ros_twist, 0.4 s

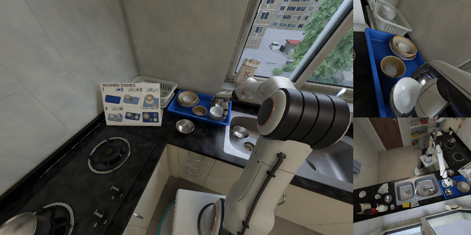R 690 -49 909, 0 0 -100, 89 45 0, 109, tips 21 0 177, 34 131 178, 9 131 178, -14 61 80, -31 59 73. Base. Camera 22 167 1480, 70 9 -71, 13 -99 0

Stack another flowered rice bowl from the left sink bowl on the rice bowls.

twist: {linear: {x: 0.000, y: 0.000, z: 0.000}, angular: {x: 0.00, y: 0.00, z: 0.00}}
gripper: {position: 0.114}
thumb: {thumb_x: -0.001, thumb_y: -0.027, thumb_z: -0.002}
index: {index_x: 0.001, index_y: 0.018, index_z: -0.001}
middle: {middle_x: 0.000, middle_y: 0.017, middle_z: 0.000}
ring: {ring_x: 0.000, ring_y: 0.000, ring_z: 0.000}
little: {little_x: 0.000, little_y: 0.000, little_z: 0.000}
cmd_vel: {linear: {x: 0.000, y: 0.000}, angular: {z: 0.000}}
